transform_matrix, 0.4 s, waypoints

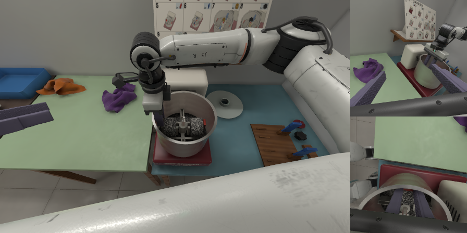R 410 -9 196, 0 -2 -100, 98 -19 0, 27. L 388 276 345, 51 -79 -34, -66 -62 42, 128. Base. Camera 141 -13 593, 56 -11 -82, -19 -98 0
right matrix: 0.194 0.981 0.000 0.410 0.981 -0.194 -0.024 -0.009 -0.023 0.004 -1.000 0.196; gripper: 0.027
left matrix: 0.544 -0.664 0.513 0.388 -0.010 -0.616 -0.787 0.276 0.839 0.423 -0.342 0.345; gripper: 0.128
base: 0.000 0.000 0.000

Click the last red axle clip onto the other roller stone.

right matrix: 0.194 0.981 0.001 0.411 0.981 -0.194 -0.023 -0.009 -0.022 0.005 -1.000 0.188; gripper: 0.037
